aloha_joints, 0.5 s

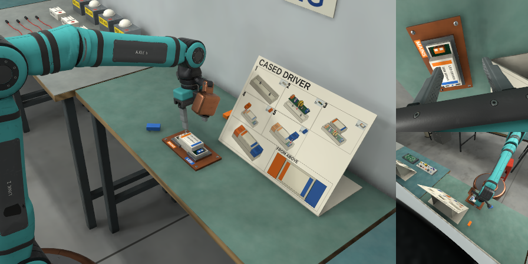R joints 19 3 105 -10 72 96, 629 -229 77, -6 -15 -99, 93 -36 0, 66. Camera -336 -790 823, 71 40 -58, 50 -86 1
[0.323, 0.054, 1.840, -0.175, 1.260, 1.675, 0.60]

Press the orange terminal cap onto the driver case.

[0.163, 0.270, 1.622, -0.521, 1.342, 1.829, 0.60]
